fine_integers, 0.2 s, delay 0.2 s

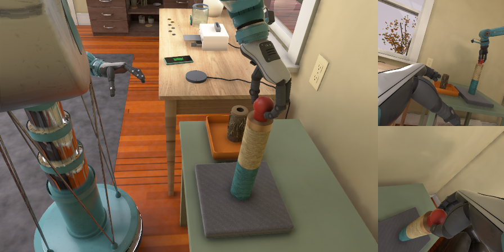R 437 -427 342, 0 1 -100, 3 -100 -1, 36, tips 15 22 124, 21 73 125, 4 72 125. L 273 66 156, 5 -93 -36, -93 9 -36, 96, tips 15 12 123, 21 -106 124, 4 -106 125. Base. Camera 57 -758 674, 39 66 -64, 88 -48 4
43693,-42699,34202,-31323,-545,-69,3634,1470,2151,12404,2137,7331,12534,360,7238,12497,27336,6612,15599,12604,-17925,12670,9600,1514,1194,12311,2122,-10562,12426,405,-10615,12531,0,0,0

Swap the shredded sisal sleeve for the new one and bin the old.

43719,-42694,34303,-29188,11468,65,2134,1870,5751,11104,2037,4731,11734,460,5838,12097,27324,6598,15610,12599,-17927,12671,9600,1514,1192,12312,2123,-10561,12426,405,-10614,12531,-3,2,-1
